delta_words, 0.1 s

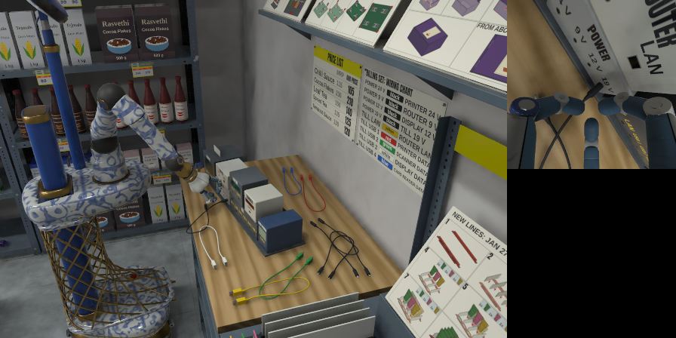R -171 878 1441, 57 78 27, 73 -32 -61, 19, tips 0 -18 132, 15 9 132, -15 9 132. Base. Camera 1790, -1 46 89, 100 2 0

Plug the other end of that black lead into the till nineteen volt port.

R left 3 up 6 near 1 tipnear 1 tipleft 2 open 1t500500500i500500500m500500500 B500500500
